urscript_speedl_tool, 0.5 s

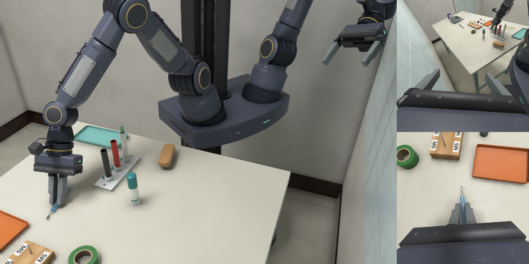R -374 642 648, -9 87 -48, -98 0 18, 11. L 399 360 889, -60 51 -61, -55 30 78, 110. Camera 659, 0 56 83, 100 1 0

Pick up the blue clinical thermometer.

speedl(in_tool([0.038, 0.006, -0.058, -0.10, 0.06, -0.27]), a=5) # right
rq_move(235) # right
speedl(in_tool([0.000, 0.000, 0.000, 0.00, 0.00, 0.00]), a=5) # left
rq_move(0) # left
